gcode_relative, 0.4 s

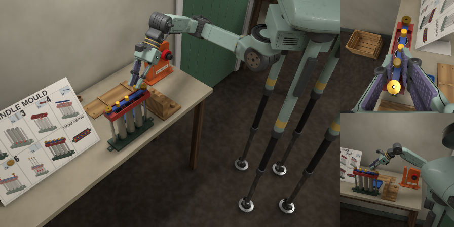R 723 190 259, 33 63 -70, 88 -47 -1, 15. Base. Camera 525 1042 1003, 5 -69 -73, -100 -8 1

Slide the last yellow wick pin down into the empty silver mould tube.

G91 G1 X0.0 Y0.2 Z-21.5 A0.0 B0.0 C0.0 S0.0
